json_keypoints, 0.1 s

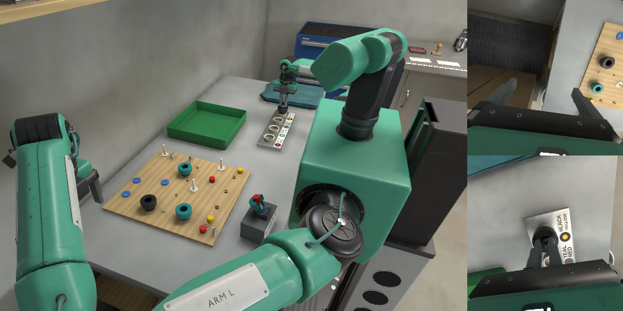R 345 -745 84, -1 0 -100, -100 5 1, 13. L 571 339 278, 1 0 -100, 0 -100 0, 110. Camera 118 619 767, 27 -75 -60, -94 -35 2
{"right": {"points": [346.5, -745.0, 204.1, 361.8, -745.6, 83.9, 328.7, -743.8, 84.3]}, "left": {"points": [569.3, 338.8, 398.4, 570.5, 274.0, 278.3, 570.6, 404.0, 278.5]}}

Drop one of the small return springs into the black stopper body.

{"right": {"points": [347.2, -744.6, 203.7, 372.9, -745.7, 83.4, 318.7, -742.7, 84.1]}, "left": {"points": [569.3, 338.7, 398.5, 570.4, 273.9, 278.4, 570.5, 403.9, 278.6]}}
